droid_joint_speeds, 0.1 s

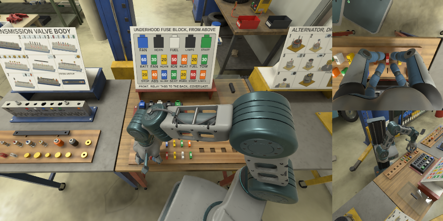R joints 9 -110 24 101 0 55 26, 152 360 51, 0 -1 -100, 26 97 -1, 28, tips 0 -24 158, 24 0 157, 0 24 157, -24 0 157. Torso joints 575. Base. Head 29 54. Camera 4 199 676, 51 28 -81, 48 -88 0

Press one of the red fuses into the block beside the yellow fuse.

[0.00, 0.00, 0.03, 0.01, 0.00, -0.04, 0.00, 0.82, 0.000, 0.000, 0.000, 0.000, 0.000, 0.000, 0.000, 0.000, 0.000, 0.000, 0.000, 0.000, 0.000, 0.000, 0.000, 0.00, 0.00, 0.00]
